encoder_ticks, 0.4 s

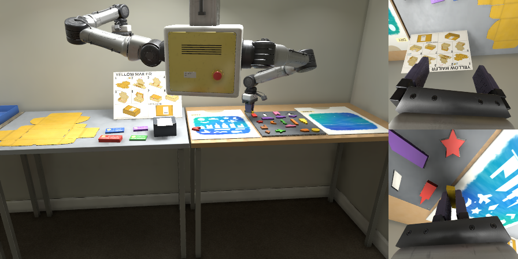R joints 80 40 -110 102 76 -66 4, 485 -199 67, 0 0 -100, -88 48 0, 13. L joints 6 102 12 108 108 -103 21, 366 515 446, 0 0 -100, 0 100 0, 94. Torso joints 389. Base. Camera -1267 -189 613, 92 17 -36, 18 -98 -1
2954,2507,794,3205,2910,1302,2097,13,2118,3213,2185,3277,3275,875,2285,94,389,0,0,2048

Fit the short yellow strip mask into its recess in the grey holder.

2950,2522,815,3110,2955,1306,2171,9,2117,3214,2185,3277,3275,876,2284,94,389,0,0,2048
